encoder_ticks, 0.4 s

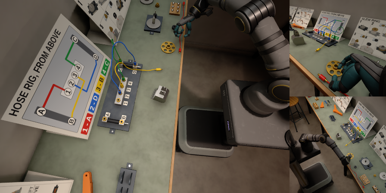R joints 44 62 -35 65 -106 -91 96, 384 -344 880, -5 54 -84, 100 9 0, 12, tips 15 22 90, 14 57 91, 5 37 62. Torso joints 532. Base. Camera 538 267 1476, 2 -38 -92, -100 -9 1
2552,2754,1652,2793,843,1008,3141,12,15,22,90,14,57,91,5,37,62,532,0,0,2048

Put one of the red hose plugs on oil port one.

2563,2784,1660,2777,854,1017,3135,12,15,22,90,14,57,91,5,36,62,532,0,0,2048
